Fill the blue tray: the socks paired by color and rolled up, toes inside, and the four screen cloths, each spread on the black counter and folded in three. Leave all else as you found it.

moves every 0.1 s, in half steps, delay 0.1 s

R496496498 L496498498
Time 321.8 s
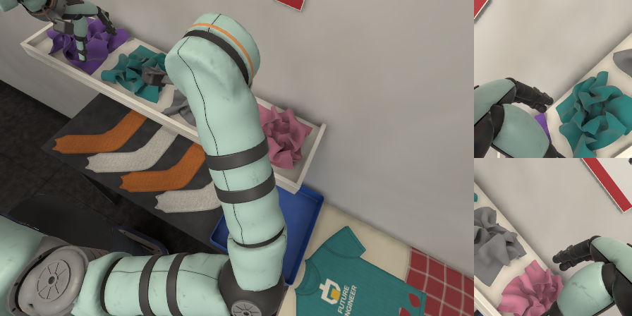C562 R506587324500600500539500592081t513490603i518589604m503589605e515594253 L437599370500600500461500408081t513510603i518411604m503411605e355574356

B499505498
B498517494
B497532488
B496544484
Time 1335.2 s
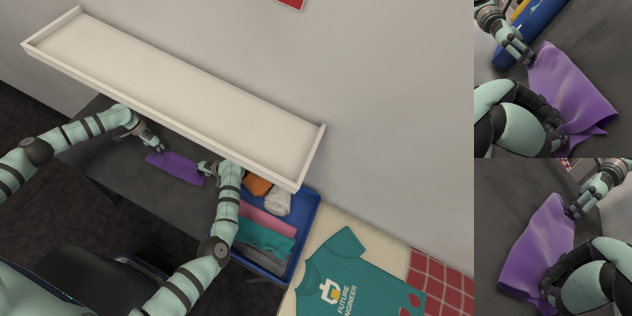C562 R494738355492600505416490554000t512540601i518545604m504546604e505683272 L444738379510599496408510539000t513464602i518452605m504452604e367684344

R508494491t501494502i500502500m500502500 L488496502t500502500i500502499m500498500
R511494488501500502500t500485504i500509502m500508502 L484494503t500511502i500495500m500494501
R512494490t500487504i500506502m500505502 L486494502t500509502i500497500m500496501
R512494490500500500500t500484503i500510501m500510501 L485494504t500515502i500491501m500492501
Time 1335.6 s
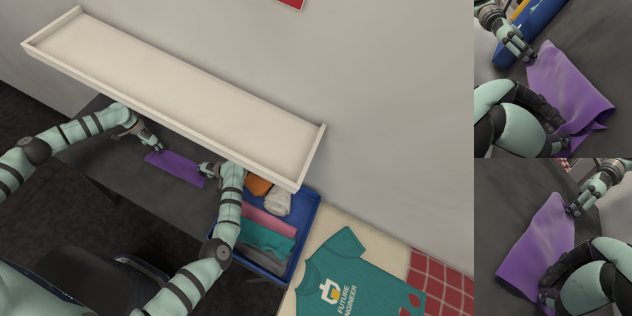C562 R497737353491599506416489553009t513530604i518551605m504552605e507683271 L442738380510599496408510539010t513471604i518449605m504448605e365684344

R511492488497500497500t500495501i500503500m500502500 L484492506501500502500t500506501i500496500m500497500
R512492487499500496500t500493500i500507500m500506500 L484492503501500504500t500508500i500492500m500493500
R511490488499502496500t500499500i500501500m500499500 L486490502501498504500t500501500i500499500m500499500
R501478492496510495500t500494500i500506500m500505500 L492478496501490504500t500505500i500494500m500494500
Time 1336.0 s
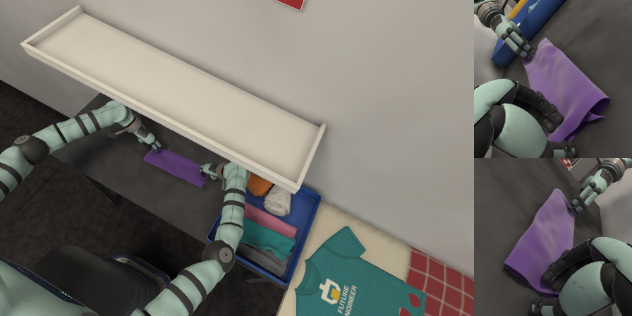C562 R500737351494600505416492554022t512522605i518557606m504557606e509683269 L439737382507600497408508538025t513480605i518442605m504442605e363683345

R492464494496518495500t500499500i500501500m500501500e524478482 L498464491502482506500t500501500i500499500m500498500e472478510
R486460493497522497500t500495500i500505500m500506500 L500458487502478506500t500504500i500496500m500496500e469472510
R486462493497524497500 L500460484501476504500e474474509
R488476492497528497500 L500476487501472502500m500498500
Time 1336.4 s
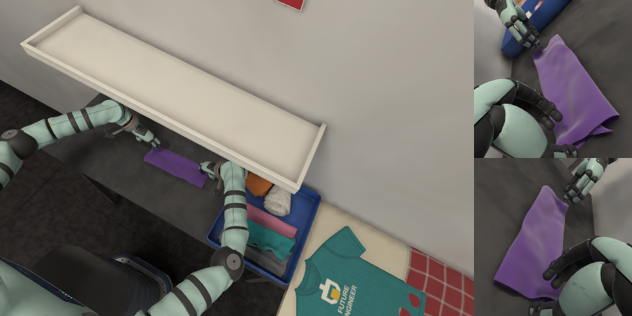C562 R498729351498600503426497567030t512518605i518561605m503561606e515678263 L439729380503600499403503523031t513482605i518439605m503439605e355677347

R491490492499532498500t500499500i500501500m500500499 L499490490500468500500
R492496494498534501500t500499500i500501500m500501500 L498498488498468501500
R492498494498534501500 L498498488498468501500
R492498494500532500500m500501500 L499496490500466500500
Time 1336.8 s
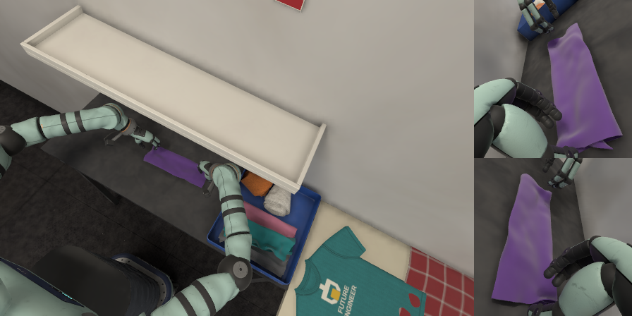C562 R496728349499600501445498584033t512517605i518562605m503563605e519675258 L439728378502600500400502498033t513484605i518438605m503438605e349674348

R491496492500532500500 L498496488500466500500
R491496492500534500500 L498498488500466500500
R494498492500534500500t500499500 L497498490500466500500t500501500i500499500m500499500
R491498492500534500500 L498498488498466501500
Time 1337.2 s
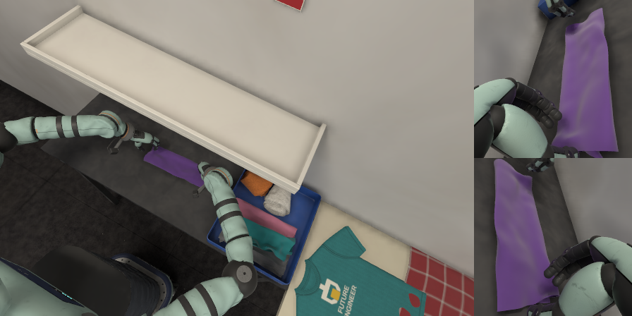C562 R495728348499600502465498594033t512517605i518562605m503563605e521673256 L439728376502600500403502475033t513484605i518438605m503438605e347672349

R491496492500534500500 L498496488498466501500
R492498494498534501500 L500498487500466500500
R492498494498534501500i500501500m500501500 L501498489500466500500
R492498494499534498500 L499498490498466501500e511498501
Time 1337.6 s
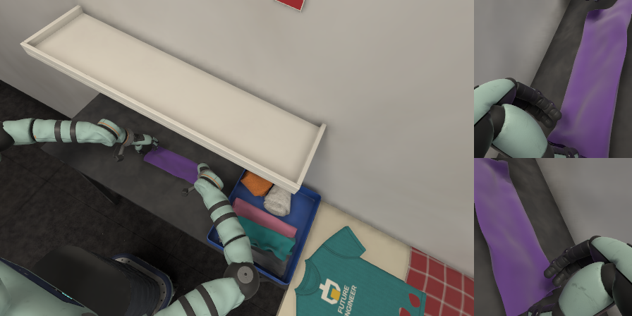C562 R493728347499600501491499600034t512516605i518562605m503563605e522671255 L439728374502600500413502451035t513484605i518437605m503437605e346670349

R492496494499534498500 L498498488498466501500
R491496492500534500500 L498496488500466500500
R491498492500534500500e492500515 L499496490500466500500
R492498494500534500500 L499496490500466500500
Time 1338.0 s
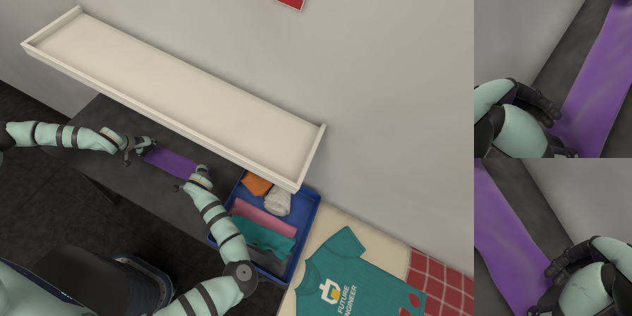C562 R491729346500600501520499598035t512516605i518563605m503564605e521671257 L439728372501600500430501428035t513484605i518437605m503437605e348671349

R492496494500534500500t500499500 L499498490501466502500t500501500i500499500
R492498494499534498500 L498498488500466503500
R492498494499532498500 L498496488498468501500
R495496497499520498500 L499496493500480500500
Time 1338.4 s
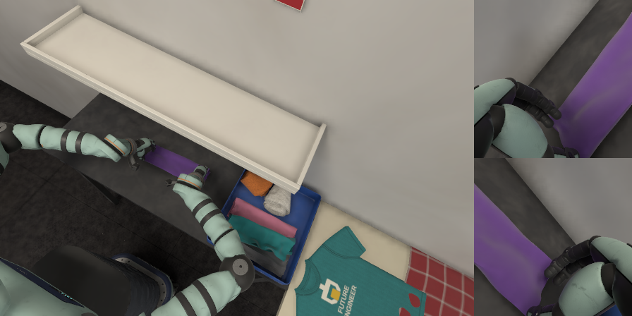C562 R490729345500600500544499590036t512515605i518563605m503564605e519672260 L438729370501600500451500413036t512485605i518436605m503437605e352672349

R497496497
hold
R499498498500500500500
R499498498t501499500i500501500m500501500 L499498498t500501500m500499500
R497508497504500499500 L499508496504500499500
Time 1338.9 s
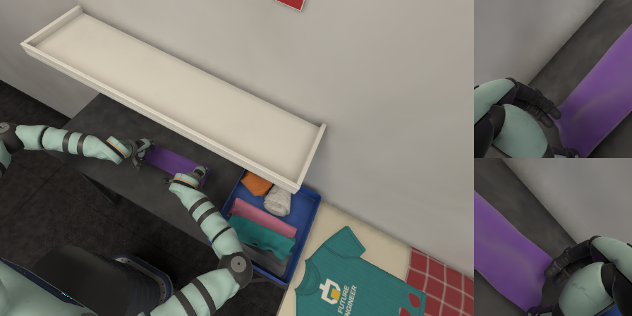C562 R490729345501600500547500588036t512515605i518563605m503564605e518672261 L438728370500600500454500411036t512485605i518436605m503437605e353672349

R496518498507500496500t500498500i500502500m500502500 L501518492507500496500t500502500i500498500m500498500
R493522498507500496500t500498500 L501522492507500496500
R493522498507500496500 L499522493507500496500
R496518498 L499520493
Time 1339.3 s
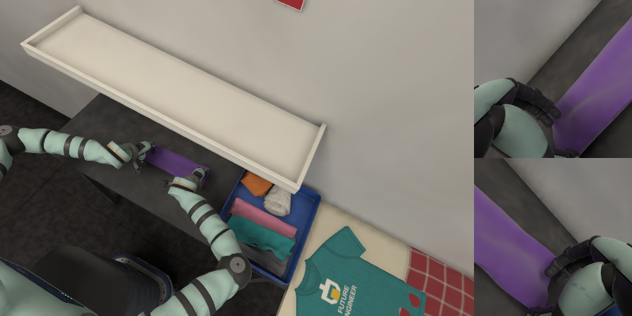C562 R489732345502600504547495588039t513514605i518565605m503565605e518675260 L439732369502600504454505411039t512486605i518435605m503435606e353675348

R499516498 L499518496
R499516498502500499500 L499516498502500499500
R499514498 L499514498
R499508498 L499508498
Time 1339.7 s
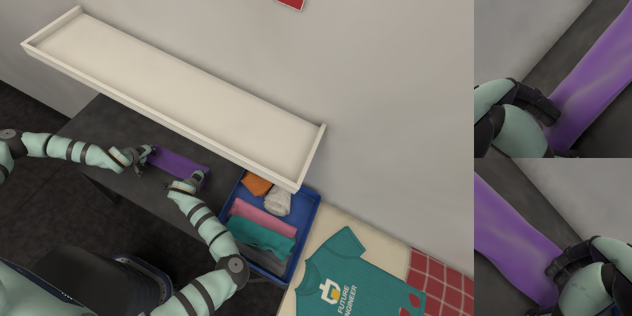C562 R489737345504600506547493588040t513513605i518565605m503566605e517679260 L439737369504600506454507412040t512487605i518434605m503435605e353679347

hold
hold
hold
R500502500502500499500t500503500i500498500m500499500 L500502500502500499500t501498500i500502500m500501500
R501502502506500498500t501507499i499495499m500498499 L501500502506500498500t501493499i500504499m500503499e503500500
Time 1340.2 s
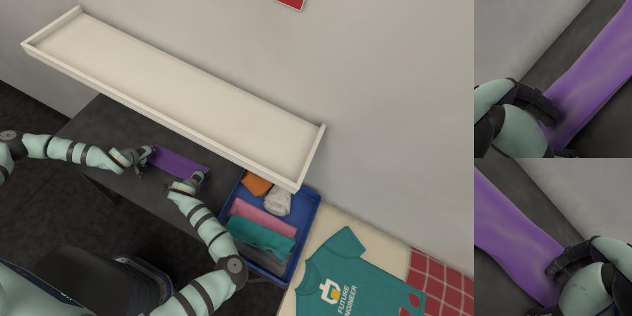C562 R489738345504600506547493588040t512513605i518565605m503566605e517679260 L439738369504600506454507412039t512486604i518434605m503435605e353679347

R501502502t501514498i499491499m500496499 L500502503t501486498i500508499m500505499
R503502503t502515497m500496499 L501502504t501485498i500508499
R504502505502500499500t501518496i500490498m500494499 L501500504502500499500t501483496i500510498m500506499
R503500503503500497500t501516496i500490498m500493499 L501498504t501485496i499511498m500507499
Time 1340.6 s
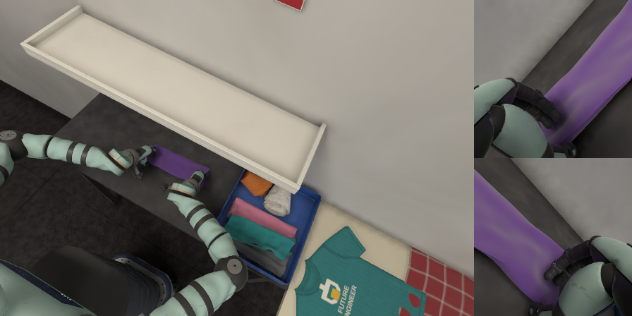C562 R489738346505600509546490588023t513524603i517557605m503562604e517680260 L439738369505599509454510412022t513475603i518442604m503439604e353679347

R501496502i500491498m500493499 L501496502502500499500t501488496i499509498m500507499
R500496500502500499500t501509497i500492498m500494499 L500496500t501491498i500507499m500506499
R500496503502500499500t501506499i500494499m500495500 L501498502504500499500t501493498i500506498m500505499
R500496503503500497500i500495499m500496500 L501498502t501493498i500507498m500504499
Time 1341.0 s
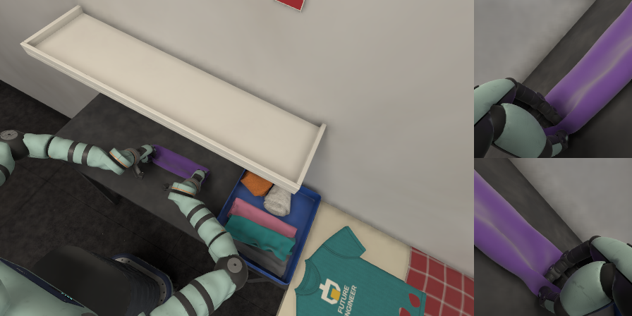C562 R490738347506599510546489588003t514537600i517549603m504555603e516680260 L440738370505599510454511412005t514465600i517449603m503446603e353679347

R501496502t500506498i500494498m500496500 L501498502502500499500t501493498i500508498m500504500
R501498502503500500500t500507498i500493498m500496500 L501498502502500499500m500504500
R501498502504500499500i499492498 L500498503503500497500t501491497i500508498
R501496502505500496500t500508497m500496499 L500498503505500496500t501490496i499509497m500504499
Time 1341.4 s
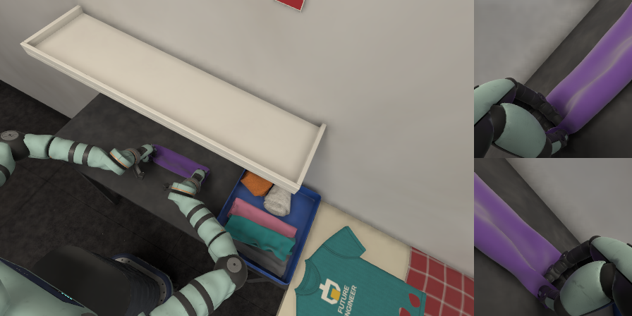C562 R490738348506599512546487588000t514537601i518549603m503551604e516681260 L440738371506599512454513412002t514465601i518450604m503449604e353680347

R501498502505500496500t500509497i499490497m500496499 L501498502506500498500t501489496i499510497m500504499
R501498502506500498500t501510496m500495499 L501498502506500498500
R501498502506500498500i500490496 L501498502506500498500m500504499
R501498502506500498500t501511496i500489496 L501496502506500498500t501489496i499511496
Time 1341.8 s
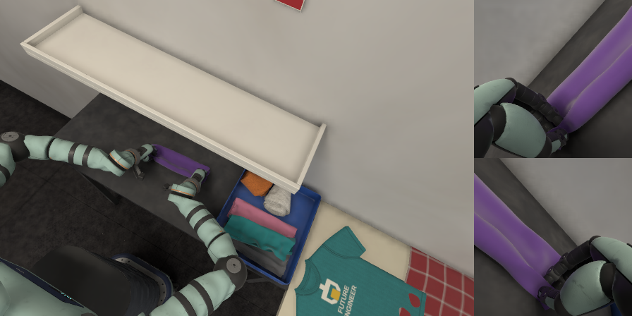C562 R491738348508598515546482587000t514537602i517548604m503549604e516682260 L441738372508598515454518413001t514464601i518450605m503451604e353681346

R501498502500500500500t501512495m501495498 L501498502500500500500i499512496m500505499
R501498502493500504500e499486511 L500498503493500504500
R500498500i499488495 Lt501488495m501505498
Rm500495498 Li500513495m501505498
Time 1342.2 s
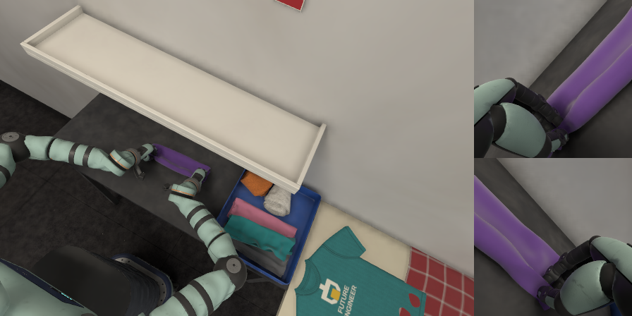C562 R491738349508599514546484587000t514537602i518548605m504549604e516680261 L441738373508599515454516413000t513464602i517450605m503452605e354680347

hold
hold
L500498497
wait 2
L499498498
R499496498 L499496498
R499486498497500503500 L499488498497500503500
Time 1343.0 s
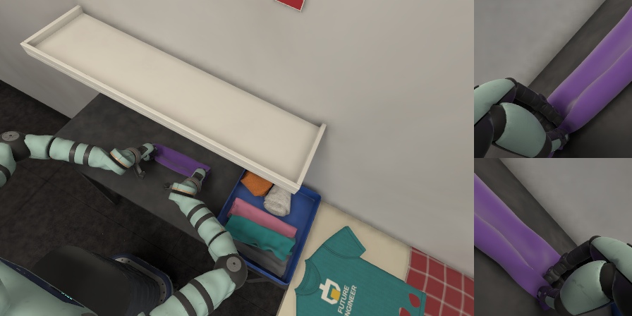C562 R491738349508599514546484587000t514537602i517548605m504549604e516680261 L441738373508599514454516413000t514464602i518450605m504452605e354680347

R499476498494500502500 L500476500494500502500
R497470497493500504500 L500470500493500504500
R497470497493500504500 L500470500493500504500
R497470497493500504500 L500470500493498504500
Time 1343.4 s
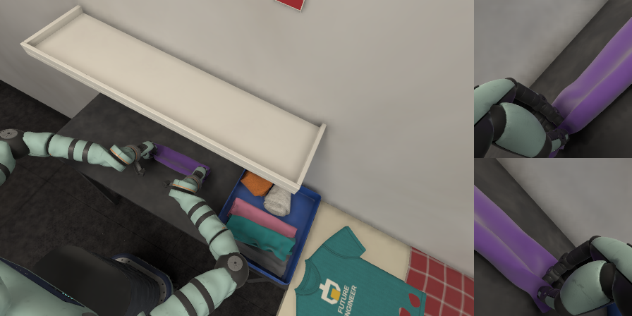C562 R491734349506599511546488588000t514537602i517548605m504548604e517677261 L441734373506599511454512412000t514464602i518451605m504452605e354678347

R499470496493500504500 L499470498494500505500e508474506
R498466494493500504500 L496466495493500504500
R494464490491500505500 L495464491490500503500
R494464487490500506500 L494462490490500506500
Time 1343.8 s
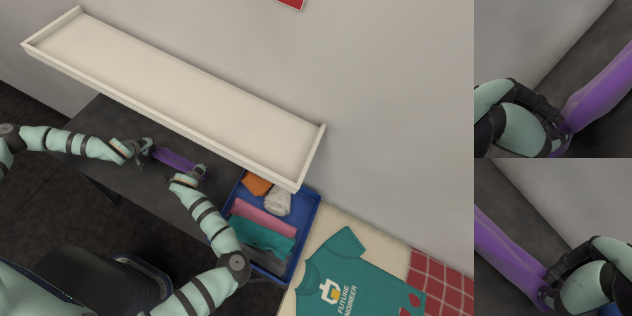C562 R490728348503600505547494588000t514537602i517548605m504548604e518673262 L441728372503600505454506411000t514464602i518451605m504452605e354672349

R493464485487500506500 L494462490490500506500t501487494
R493462488488500505500 L495464488490500506500
R494464490491500505500 L497466490490500506500
R495478491493500504500 L496478493493500504500
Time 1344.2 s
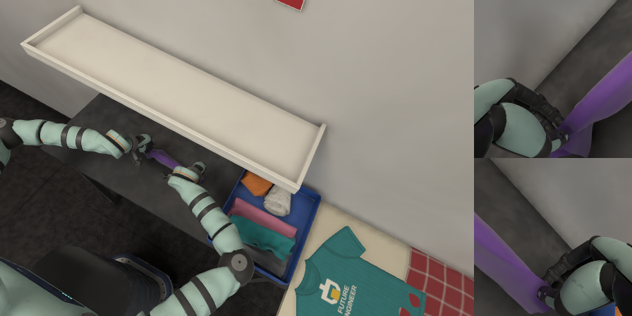C562 R489720345498600496547504588000t514537602i517548605m504548604e519666262 L440720370498600496454496411000t514464602i518451605m504452605e355666350

L497490497
R499496498500500500500
hold
L499496498
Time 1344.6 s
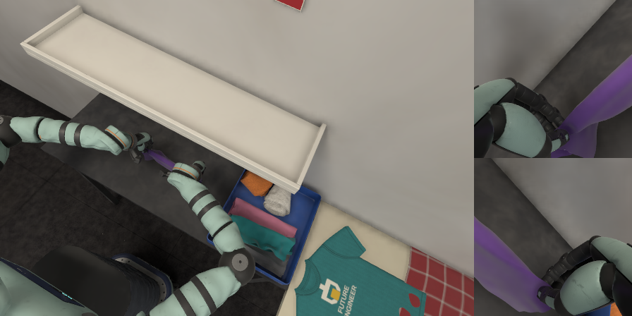C562 R488718344497600494546507588000t514537602i517548605m504548604e519666263 L439718369497600494454493412000t514464602i518451605m504452605e355665350

hold
hold
hold
hold
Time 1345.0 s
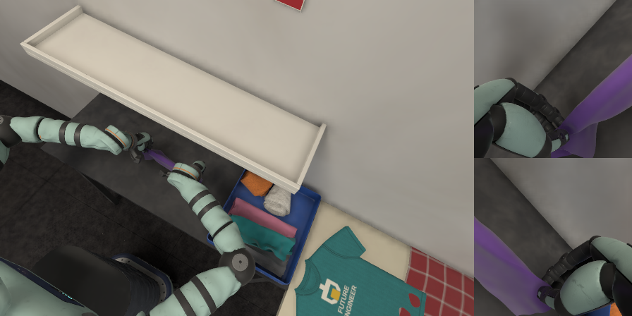C562 R488718344497600494546507588000t514537602i517548605m504548604e519666263 L439718369497600494454493412000t514464602i518451605m504452605e355665350

hold
hold
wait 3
R497476481502498499500 L496476483502504499500
R496454464504494499500 L496454467504506499500
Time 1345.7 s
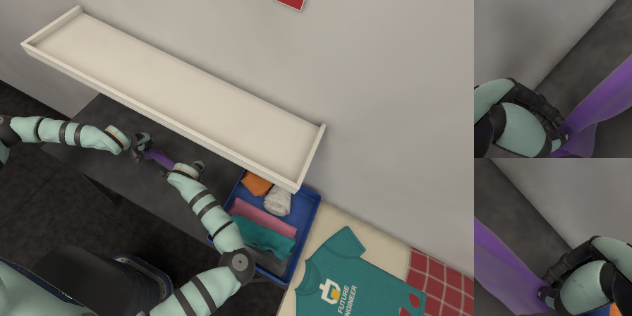C562 R488718344497600494546507588000t514537602i517548605m504548604e520665262 L439718369497600494453493412000t514464602i518451605m504452605e354664350

R494444455504494499500 L495444460504506499500
R494444455503494497500 L495444460503506497500
R496452461502494499500 L498452463503504497500
R499458467502498499500 L500458469
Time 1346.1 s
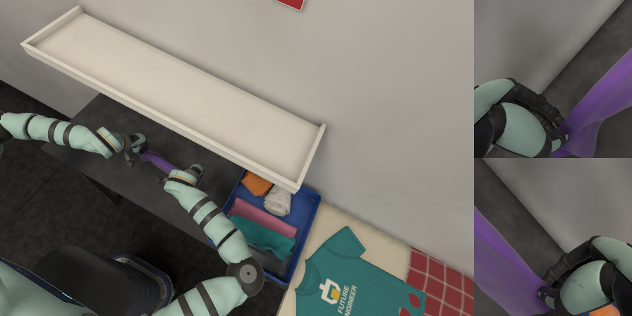C562 R488708336499600497543503590000t514537602i517548605m504548604e523660256 L438708362499600497450497414000t514464602i518451605m504452605e352659350

R500460469502498499500 L498460470502502499500
R499458467502498499500 L499460467
R499458467 L499460467503502500500
R498462470503500500500 L498462470503502500500
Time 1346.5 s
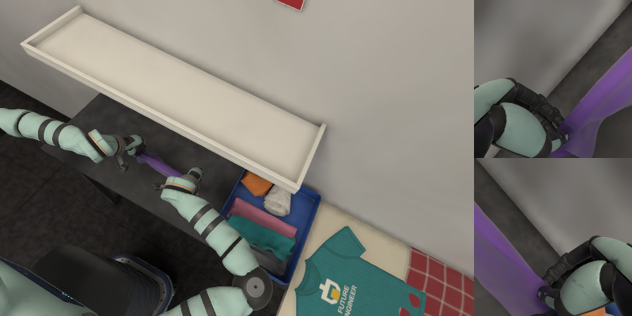C562 R488699329500600499541501591000t514537602i517548605m504548604e526654250 L439699355500600499448499414000t514464602i518451605m504452605e353653350

R497476481 L500476482
L499490493
hold
hold
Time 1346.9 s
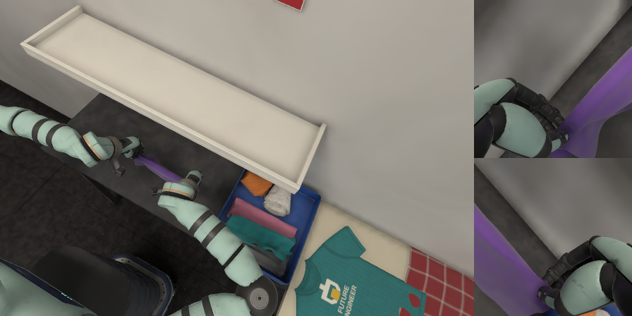C562 R488694325500600500541500591000t514537602i517548605m504548604e527651247 L439694351500600500448500415000t514464602i518451605m504452605e353650350

hold
hold
B500499500
B500495500
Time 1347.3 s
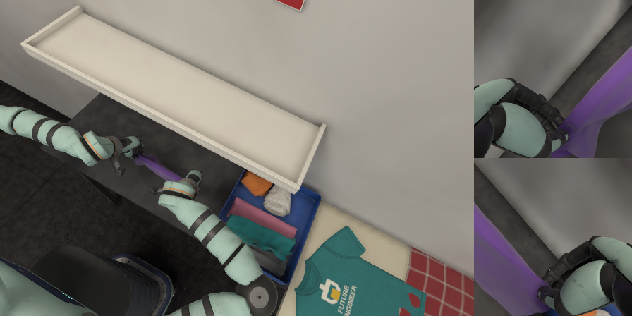C562 R488694325500600500541500591000t514537602i517548605m504548604e528651247 L439694351500600500448500415000t514464602i518451605m504452605e354650350

B499486500
B499476500
B499467501
B498458501
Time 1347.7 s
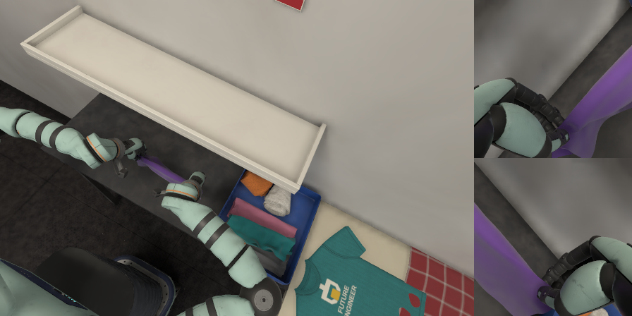C562 R491694323501600500541500591000t514537602i517548605m504548604e533651244 L442694349500600500448500415000t514464602i518451605m504452605e359650347

R505498493500498500500 B497450500
B497444500
R500496497 B498439501
B497435501
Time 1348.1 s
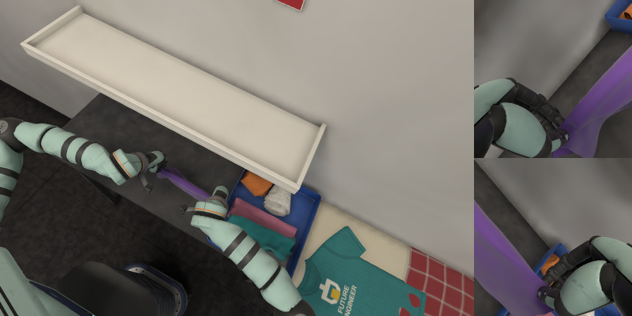C562 R511694312500600500540500592000t514537602i517548605m504548604e551651233 L461694338500600500448500415000t514464602i518451605m504452605e377650336

B497433501
B497433501
B497434500
B497436500
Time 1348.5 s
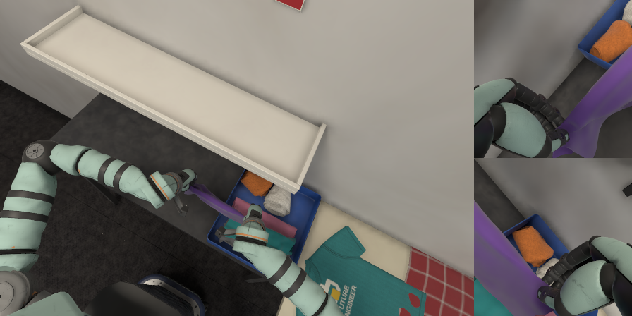C562 R536694298500600500540500592000t514537602i517548605m504548604e576651219 L487694323500600500448500414000t514464602i518451605m504452605e401650322

B497440501
B497446501
B498453500
B499460500
